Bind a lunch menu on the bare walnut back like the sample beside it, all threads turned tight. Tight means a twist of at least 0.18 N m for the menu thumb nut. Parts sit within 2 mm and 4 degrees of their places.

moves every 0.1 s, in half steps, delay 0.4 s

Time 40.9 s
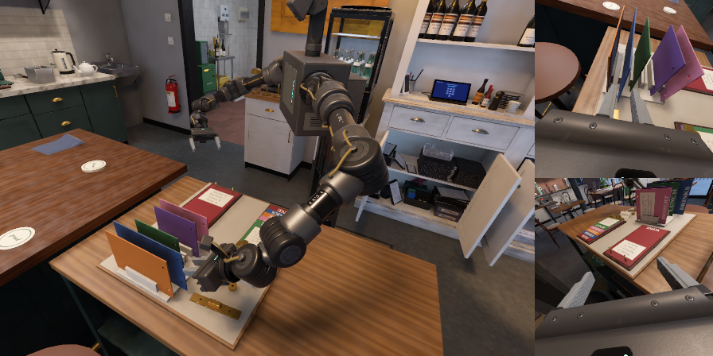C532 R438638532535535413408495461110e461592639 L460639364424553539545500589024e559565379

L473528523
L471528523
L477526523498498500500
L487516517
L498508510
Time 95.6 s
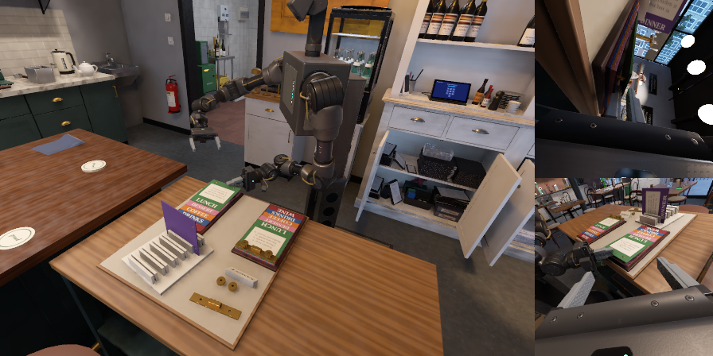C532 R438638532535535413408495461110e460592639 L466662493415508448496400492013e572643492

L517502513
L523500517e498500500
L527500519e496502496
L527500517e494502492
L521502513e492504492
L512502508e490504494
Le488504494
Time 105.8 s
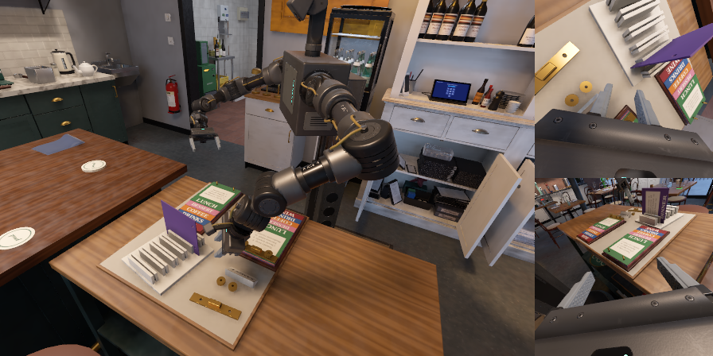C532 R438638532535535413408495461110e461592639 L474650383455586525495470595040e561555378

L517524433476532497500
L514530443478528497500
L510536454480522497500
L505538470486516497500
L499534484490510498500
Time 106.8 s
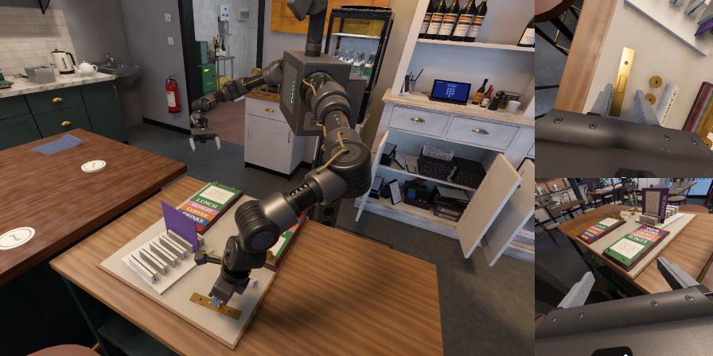C532 R438638532535535413408495461110e461592639 L478662357468594512534499594040e552569379

L502508504
L498522504
L494532506498502500500
L494532506
L496524508
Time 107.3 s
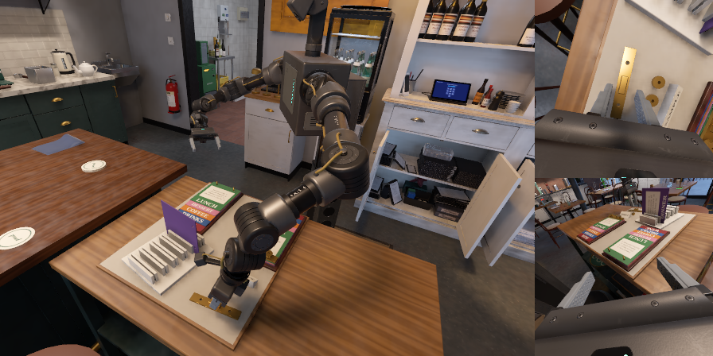C532 R438638532535535413408495461110e461592639 L478662357468594512534500594040e552569379

L502512506
hold
hold
L506498504500500500460
hold
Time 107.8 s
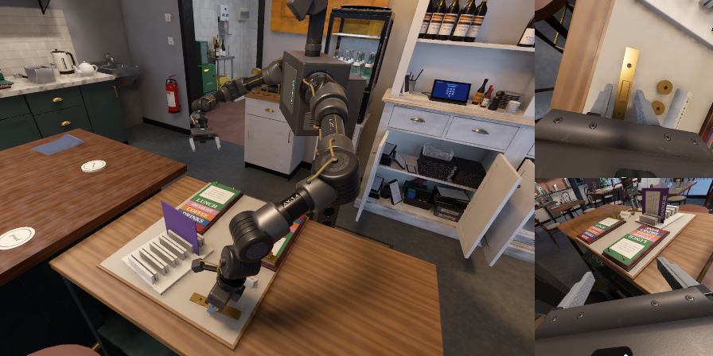C532 R438638532535535413408495461110e461592639 L475669358468594512535500594040e548574381

hold
hold
L506500506
hold
hold
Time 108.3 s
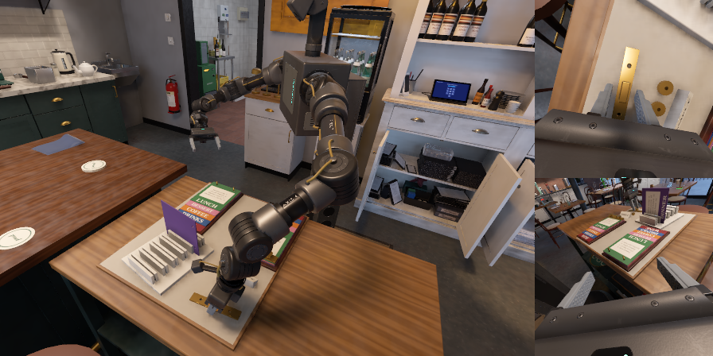C532 R438638532535535413408495461110e461592639 L476669357468594512535500594018e548574381

hold
hold
hold
L504500504
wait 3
L504482504
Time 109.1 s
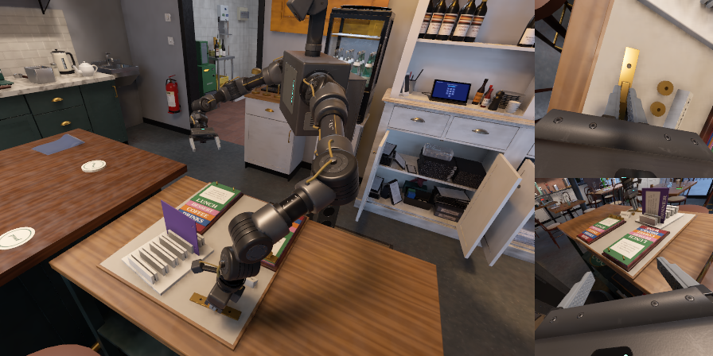C532 R438638532535535413408495461110e461592639 L476669357468594512535500594013e548574381

L506462508
L511442524
L518436545
L525440571498500500500
L530448593
L526458609
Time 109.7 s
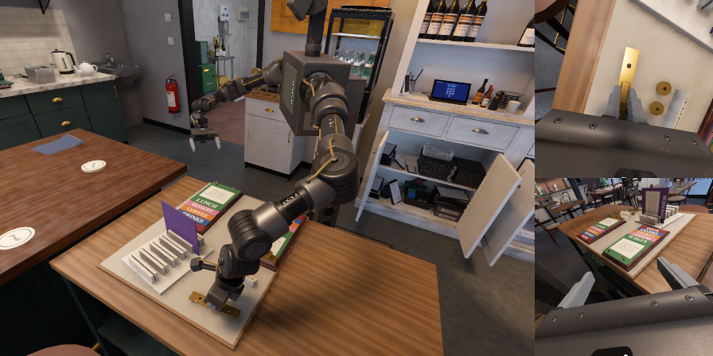C532 R438638532535535413408496461110e461592639 L475665358468594512535500594013e551570380

L520468611
L512476612500502500500
L506482614
L496484614498502502500
L490488614
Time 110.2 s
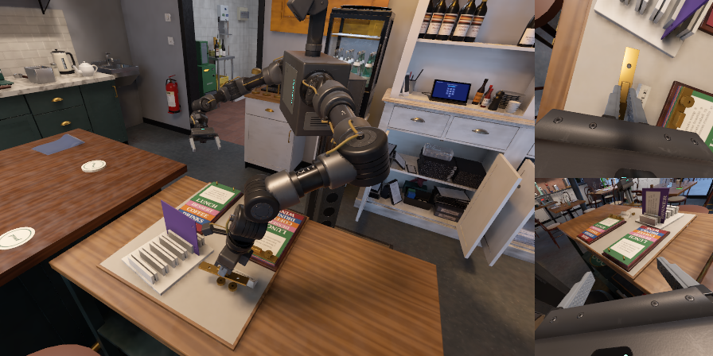C532 R438638532535535413408495461110e461592639 L481652378468594511535501594013e561556378

L483488617500502500500
L477490615
L471494617500504500500e419582515
L469496615e405580524
L468498613e395570530
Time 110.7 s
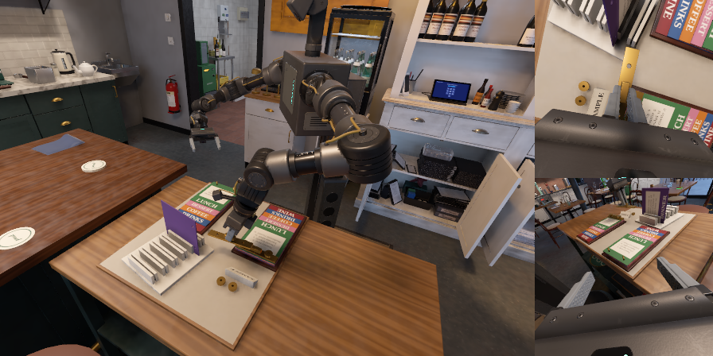C532 R438638532535535413408495461110e461592639 L480647409468594510536502593013e557561378

L473498615502502500500e389550536
L475500617502504500500e382528541
L475500619e376510545
L477502621500504498500e370498553
L479500619e372486561
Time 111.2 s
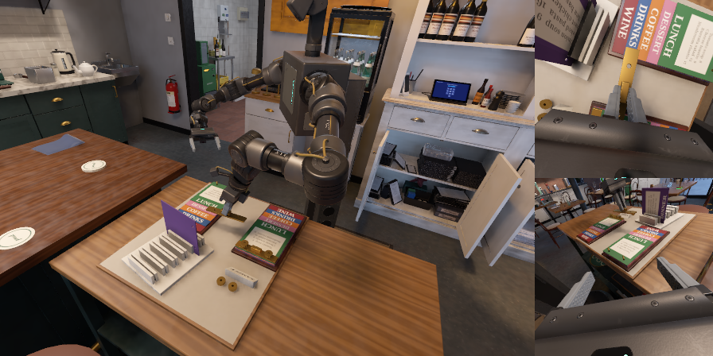C532 R438638532535535413408495461110e461592639 L473646434468594511538502593013e534579384

L485504619502504498500e381478571
L489506621e385470577
L493510618502504500500e395466584
L496512612500504500500e405464588
L500518596500504500500e427470579
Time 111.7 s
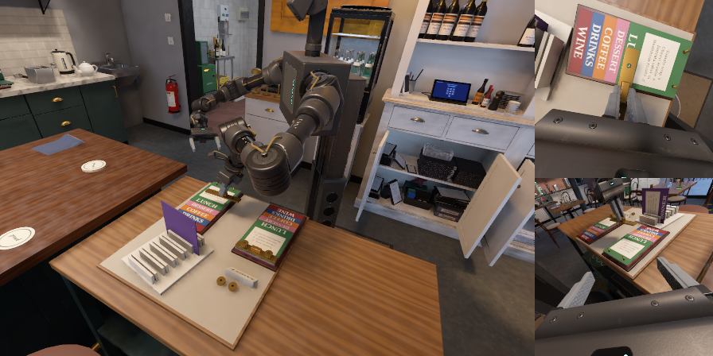C532 R438638532535535413408496461110e461592639 L465647465469594513541501591013e500578400

L503522578e448480564
L506526554e475500535
L507524534e494512512
R504500502 L507516518500502500500e508518494
Le511510484
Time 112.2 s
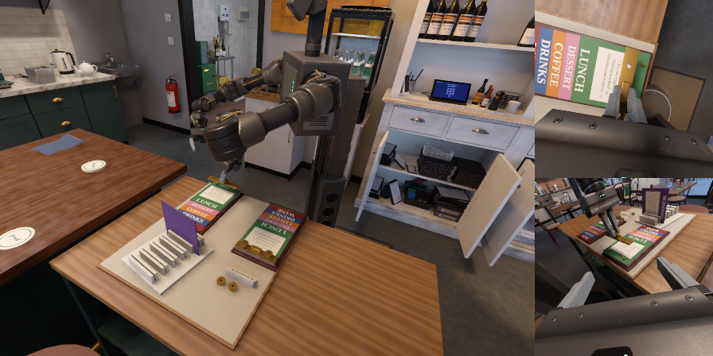C532 R438638532535535413408495461110e460592639 L463651489469594514544501590013e476570425

hold
hold
hold
L506504506
R504500502 L506510504
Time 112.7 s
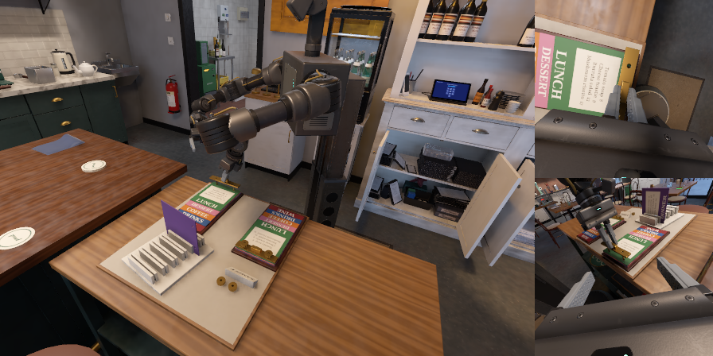C532 R438637532535535413408495461110e460592639 L464655494469594515545500589013e474572429

L506514502
L504510502
L504506504500498500500
hold
hold
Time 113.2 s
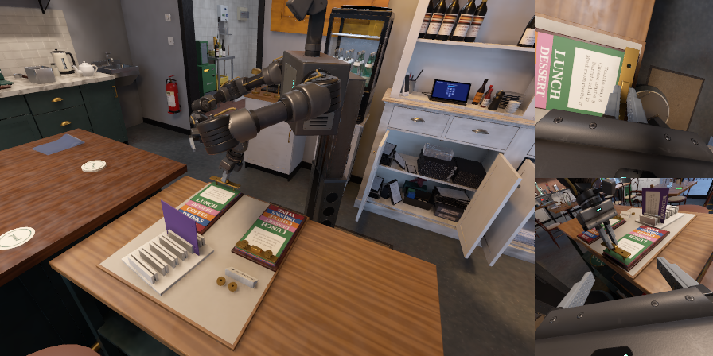C532 R438638533535535413408495461110e460592639 L464656495469594515545500589013e474574429

hold
hold
hold
L504502504500502500500
L504508504
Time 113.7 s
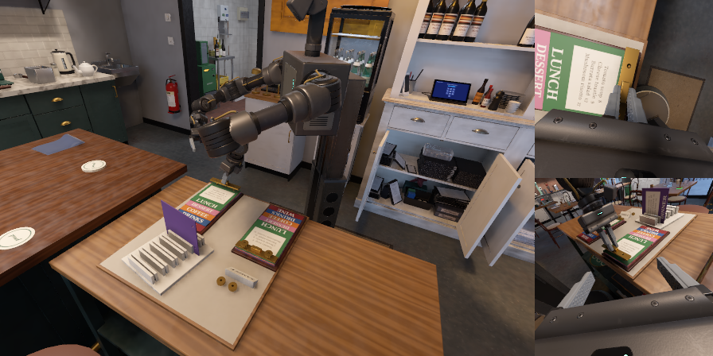C532 R438637532535535413408495461110e461592639 L464658495469594515544500590013e474575429

L504512504
L504510504
L504510504
L504510504
L504510504
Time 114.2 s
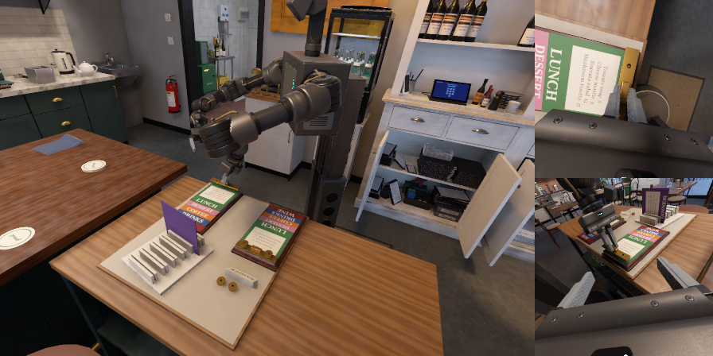C532 R438637532535535413408495461110e460592639 L464659495470594515545500589013e475576428

L504510504
L504508504
L504504504
hold
hold
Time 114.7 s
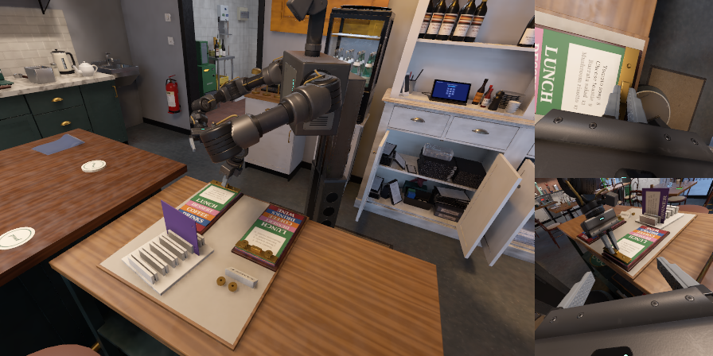C532 R438637532535535413408495461110e460592639 L464662495470594515545500589013e476579428

L504500504500500502525
hold
L504500504
hold
L504494504
L506476504
